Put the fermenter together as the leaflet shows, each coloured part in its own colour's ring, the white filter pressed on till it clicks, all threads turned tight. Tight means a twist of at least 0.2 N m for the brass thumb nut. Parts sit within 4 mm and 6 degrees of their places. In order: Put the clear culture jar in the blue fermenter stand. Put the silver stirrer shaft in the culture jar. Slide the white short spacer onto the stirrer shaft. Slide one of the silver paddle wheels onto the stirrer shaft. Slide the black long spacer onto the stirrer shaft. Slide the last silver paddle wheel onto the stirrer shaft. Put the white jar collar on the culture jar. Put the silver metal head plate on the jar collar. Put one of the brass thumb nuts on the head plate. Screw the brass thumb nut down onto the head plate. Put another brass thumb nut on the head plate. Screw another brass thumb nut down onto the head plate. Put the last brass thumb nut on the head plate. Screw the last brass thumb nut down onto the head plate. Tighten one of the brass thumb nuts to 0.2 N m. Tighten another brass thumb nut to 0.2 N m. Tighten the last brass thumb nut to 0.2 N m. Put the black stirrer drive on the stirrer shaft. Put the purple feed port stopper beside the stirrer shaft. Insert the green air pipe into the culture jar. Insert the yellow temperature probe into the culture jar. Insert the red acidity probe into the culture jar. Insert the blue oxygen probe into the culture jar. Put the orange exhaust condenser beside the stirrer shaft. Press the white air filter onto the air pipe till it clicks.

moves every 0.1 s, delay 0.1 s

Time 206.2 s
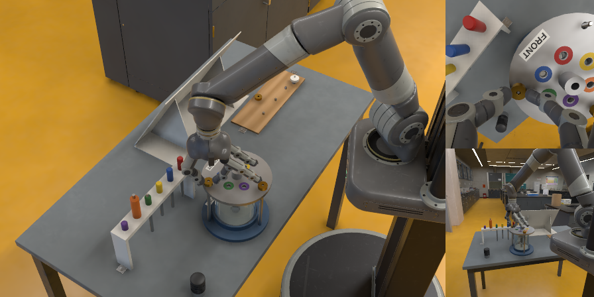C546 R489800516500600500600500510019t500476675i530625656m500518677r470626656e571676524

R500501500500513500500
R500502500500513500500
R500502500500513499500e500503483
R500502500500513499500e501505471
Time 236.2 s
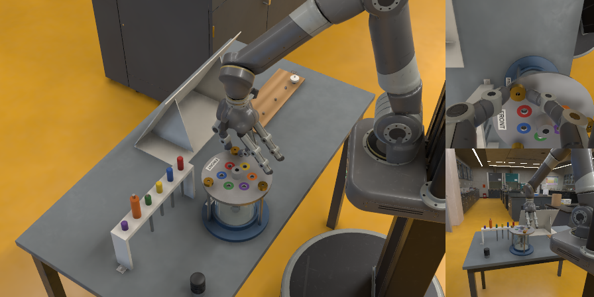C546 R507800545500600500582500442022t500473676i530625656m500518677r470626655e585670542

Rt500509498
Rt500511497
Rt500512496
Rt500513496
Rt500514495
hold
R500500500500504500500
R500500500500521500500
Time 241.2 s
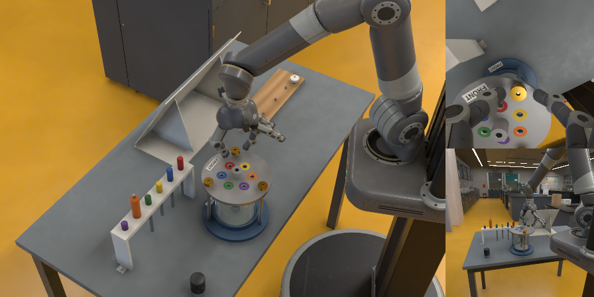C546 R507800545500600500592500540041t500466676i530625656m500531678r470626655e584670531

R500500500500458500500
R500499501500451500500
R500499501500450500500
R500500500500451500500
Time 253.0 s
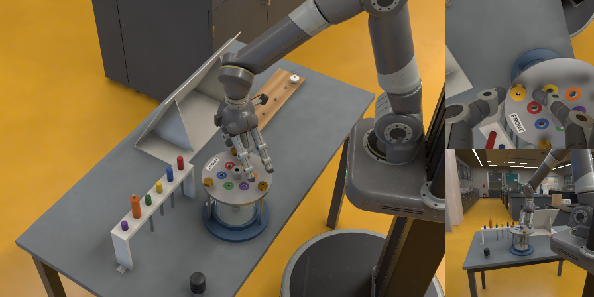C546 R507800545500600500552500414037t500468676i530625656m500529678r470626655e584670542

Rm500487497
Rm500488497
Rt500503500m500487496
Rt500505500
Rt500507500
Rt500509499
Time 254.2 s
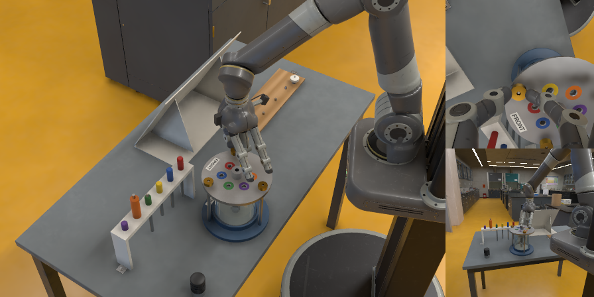C546 R507800545500600500546500411019t500476677i530625656m500519677r470626655e584670542

R500501499500547500500
R500501499500549500500
R500501500500549500500
R500501500500549500500
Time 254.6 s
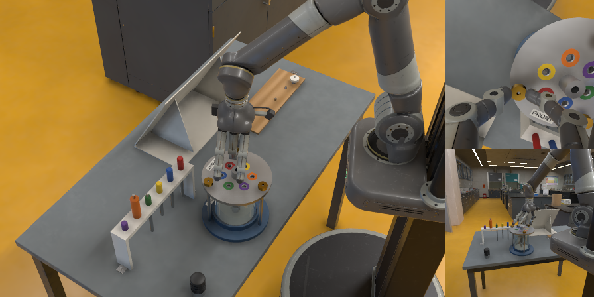C546 R507800545500600500476500403019t500476677i530625656m500519677r470626655e584670540

R500501500499549500500
R500501500499548500500
R500501500500548500500
R500501500500548500500
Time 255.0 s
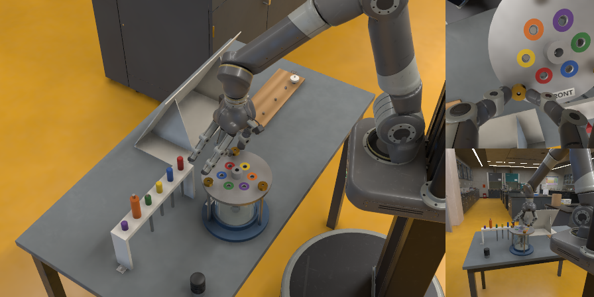C546 R506800545500600500416500446019t500476677i530625656m500519677r470626655e584670539

R500501500500549500500
R500501500500549500500
R500501500500548500500e500501493
R501501500500548500500
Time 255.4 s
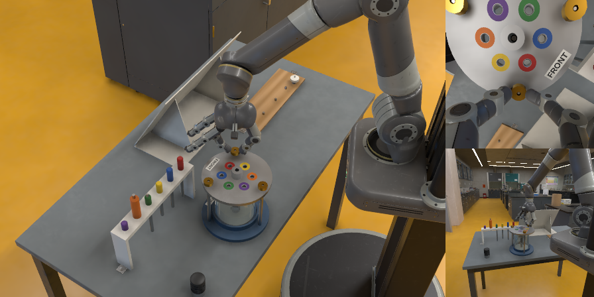C546 R506800545500600500402500519019t500476677i530625656m500519677r470626655e583670538

R501501500500548500500
R500501500500549500500
R500501500500549500500
R500501500500548500500
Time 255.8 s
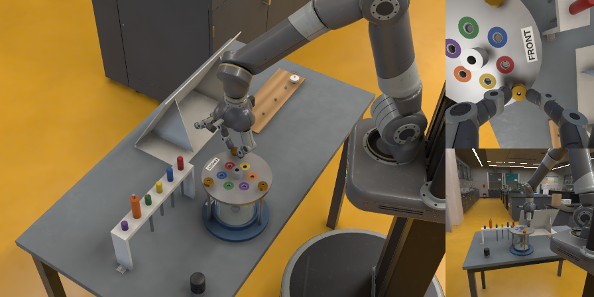C546 R506800546500600500441500581019t500476677i530625656m500519677r470626655e583670535

R501501500500548500500
R501501499500548500500
R500501499501549500500
R501501499501549500500
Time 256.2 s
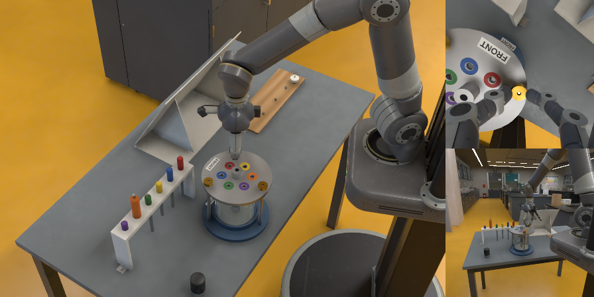C546 R507800546500600500512500599019t500476677i530625656m500519677r470626655e584670534

R501501500500548500500
R501501500500548501500
R500501499500549500500
R500501499500549500500
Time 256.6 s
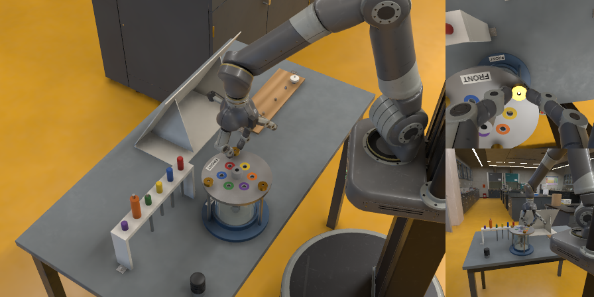C546 R507800545500600500577500564019t500476677i530625656m500519677r470626655e584670532

R500501500500548500500
R501501500500538500500
R500501499500519500500
R500501500500505500500
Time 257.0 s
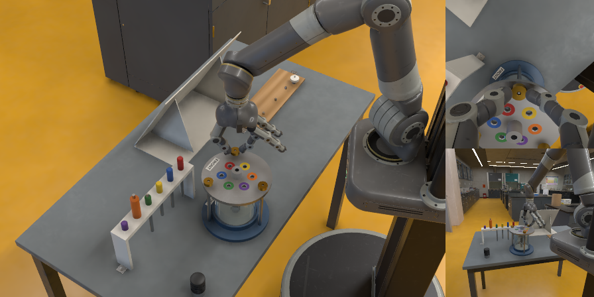C546 R507800545500600500600500507019t500476677i530625656m500519677r470626655e584670530

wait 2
Rt500499500i500501499m500493498
Rt500499500i500501500m500499500
Rt500499500m500501500
Rt500499500m500503500
Rt500497500m500504500
Rt500493499m500508500
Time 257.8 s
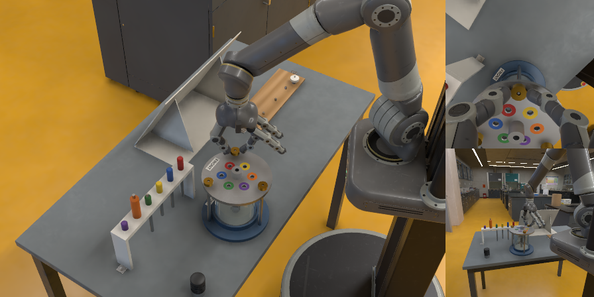C546 R507800545500600500600500505023t500474677i530625656m500521677r470626655e584670530

Rt500492499i500499501m500508500r500499501
Rt500495499
hold
Rm500501501
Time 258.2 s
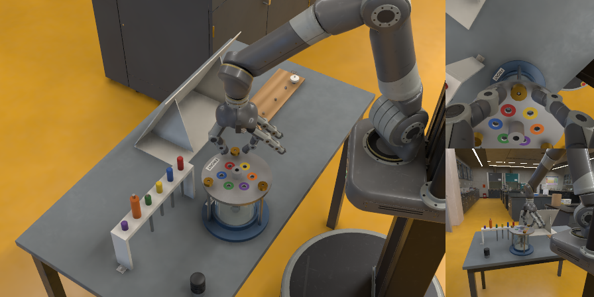C546 R507800545500600500600500506038t500467676i530625657m500529677r470625656e583670530

R500497500
R500492500t500501500
R500491500
R501495500
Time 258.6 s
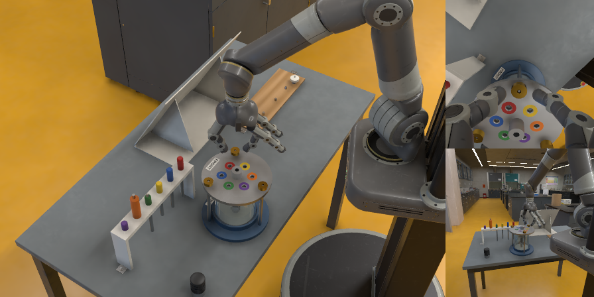C546 R507798545500600500600501506040t500467676i530625657m500530678r470625656e585670530

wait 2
Rm500501500
Rt500492503i500496503m500508502
Rt500474506i500486511m500525505
Rt500456504i500475517m500545503
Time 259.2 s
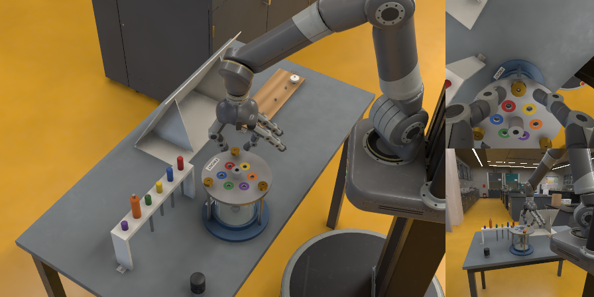C546 R507798545500600500600500506042t500466677i530623658m500532679r470625656e586670531

Rt500451498i500472516m500547498
Rt500461494i500479511
Rt500479494m500518495
Rt500490496
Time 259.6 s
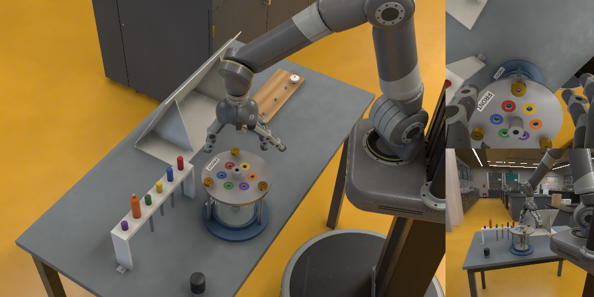C546 R507798545500600500600500506142t500417679i530594676m500583681r470625656e586670531

hold
Rt500501499i500500498m500501498r500501499
Rt500499499i500496501m500493502
Rt500519507i500482506m500482506
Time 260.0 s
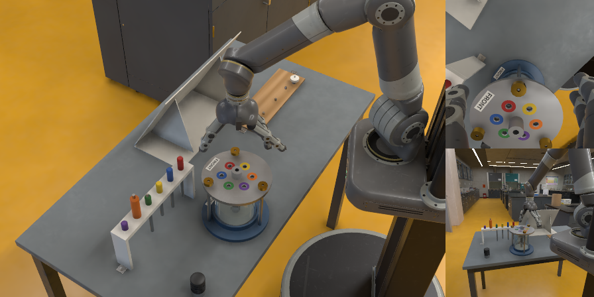C546 R507798545500600500600500506152t500409676i530590678m500590678r470625656e586670531

Rt500528508i500482505m500482505
Rt500525507i500482504m500482504
Rt500517504i500482503m500482503
Rt500512501i500482502m500482502
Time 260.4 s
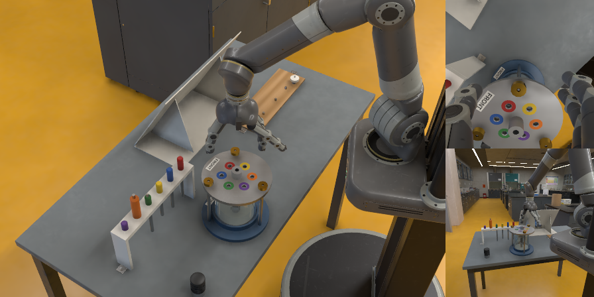C546 R507798545500600500600500506116t500431683i530572683m500571683r470626655e586670531

Rt500509500i500482501m500482501
Rt500508500i500482501m500483501
Rt500509499i500485499m500486499
Rt500510499i500488499m500490499
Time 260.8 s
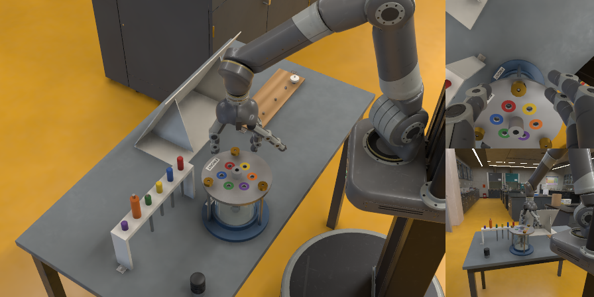C546 R507798545500600500600500506083t500442684i530550685m500549685r470626655e586670531

Rt500511498i500492498m500493498
Rt500512497i500493498m500494498
R500500500500499500500t500527493i500480494m500479494r500499501
R500496501500486500500t500516494i500490495m500490495
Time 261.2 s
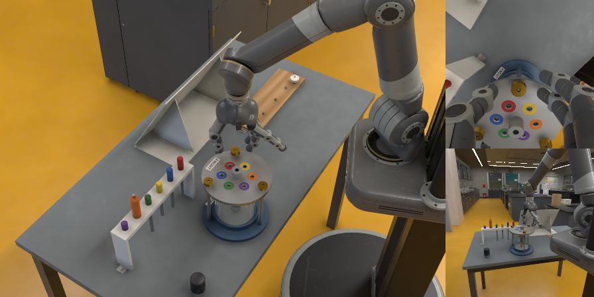C546 R507798545500600500600500506059t500455682i530537683m500537683r470626655e586670531

R500491501500470500500t500509495
R500492501500460500500r500499501
R500497502500455500500
R500500502500453500500i500501500
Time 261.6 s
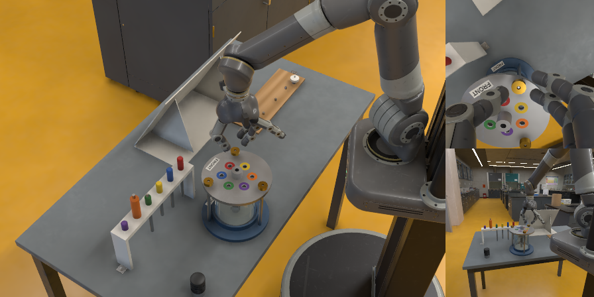C546 R507795546500600500590500544032t500471676i530526678m500527678r470625656e587669532

R500500502500452500500
R501499502500452500500
R501499502500453500500
R501500501500453500500
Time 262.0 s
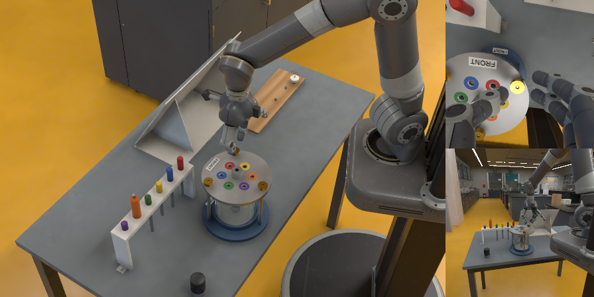C546 R507795546500600500537500593033t500471676i530527678m500527678r470625657e587669534

R500500501500453500500
R500499502500452500500
R500499502500452500500
R501499502500453500500
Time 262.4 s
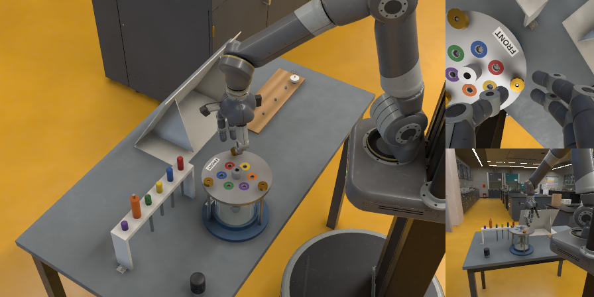C546 R507795547500600500465500594033t500470676i530527678m500527678r470625657e588669535

R501500502500453500500
R501500501500453500500
R500500502500455500500
R500500501500471500500
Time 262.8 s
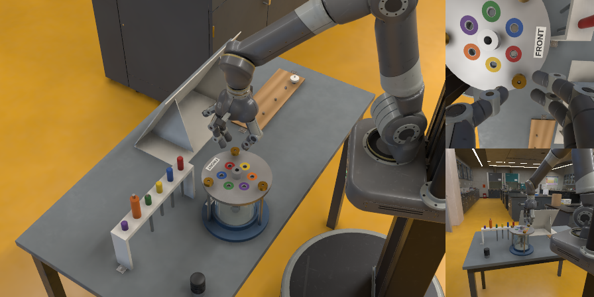C546 R508795548500600500411500547033t500470676i530527678m500527678r470625657e588669536

R500500500500490500500
hold
hold
R500505501
